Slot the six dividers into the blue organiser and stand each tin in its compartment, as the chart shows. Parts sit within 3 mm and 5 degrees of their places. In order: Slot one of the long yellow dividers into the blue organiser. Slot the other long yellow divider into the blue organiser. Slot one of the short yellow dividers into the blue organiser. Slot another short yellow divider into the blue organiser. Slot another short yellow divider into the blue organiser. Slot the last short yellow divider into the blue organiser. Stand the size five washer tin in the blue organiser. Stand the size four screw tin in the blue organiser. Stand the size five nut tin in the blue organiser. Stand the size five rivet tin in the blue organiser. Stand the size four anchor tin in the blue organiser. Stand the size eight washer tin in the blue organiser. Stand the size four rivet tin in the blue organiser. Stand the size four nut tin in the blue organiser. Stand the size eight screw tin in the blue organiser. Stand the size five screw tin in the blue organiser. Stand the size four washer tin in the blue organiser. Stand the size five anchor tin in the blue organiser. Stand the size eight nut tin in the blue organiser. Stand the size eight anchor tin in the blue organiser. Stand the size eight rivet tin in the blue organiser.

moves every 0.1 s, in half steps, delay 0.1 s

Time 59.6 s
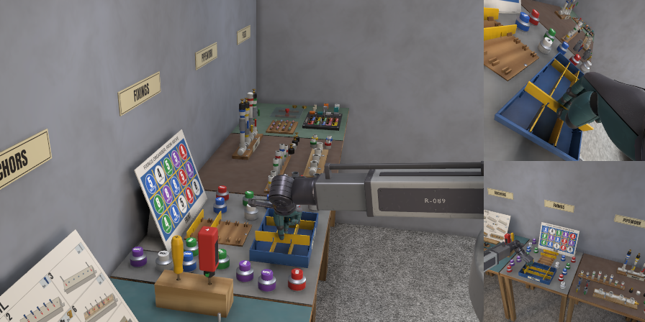C521 R527689588501600503524497597000t515540621i523554621m506553622r492528564l483531556e546636550

R500512502
R498512502
R498510502
hold
hold
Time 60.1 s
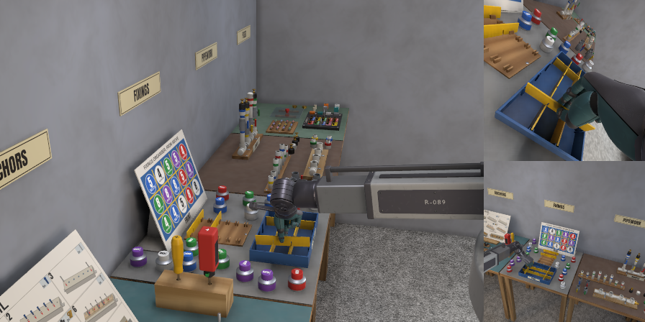C521 R527692588500600503522497597000t515540621i523554621m506553622r492528564l483531556e547638550

hold
Rt501513495i499495498m499495498
hold
R500498500
hold
R498502502
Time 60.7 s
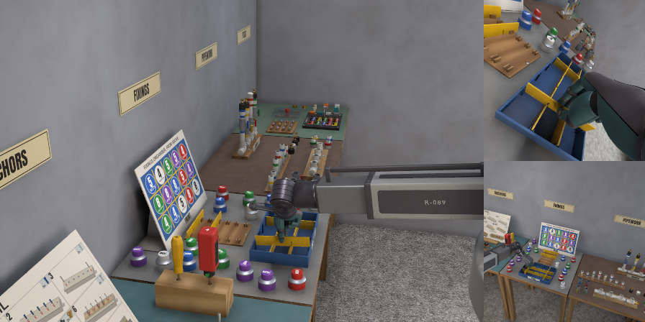C521 R527692588500600503522497597000t515541621i524554621m505554622r492528564l483531556e547638550

R498504502
R500504502
hold
hold
R500490502
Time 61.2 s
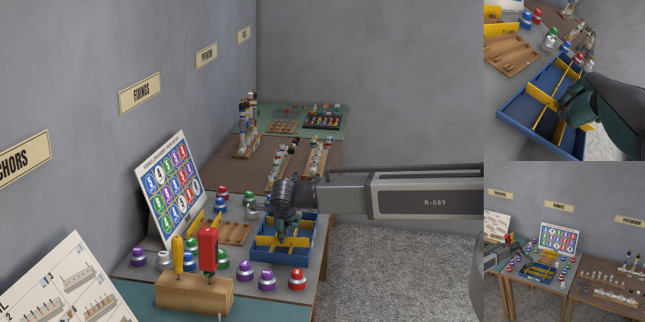C521 R527692588500600503522497597000t515541621i524555621m505554622r492528564l483531556e547638550

R500480502
R500476500
R500478500
R500486502
hold
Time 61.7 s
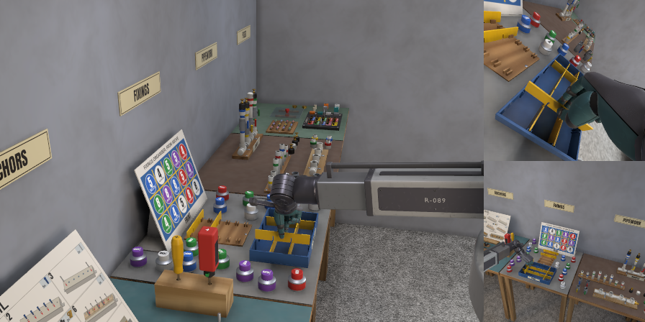C521 R527688588500600503522497597000t515541621i524554621m505554622r492528564l483531556e547634550

hold
Rt500512495m500494497
hold
R498506500
R498512500
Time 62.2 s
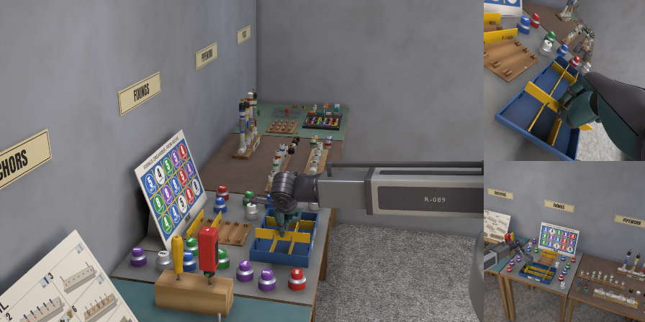C521 R527687588500600503522497597000t514541621i524554621m506554622r492528564l483531556e547634550

R500512502
R500508502
hold
hold
hold
R500502502502502500500
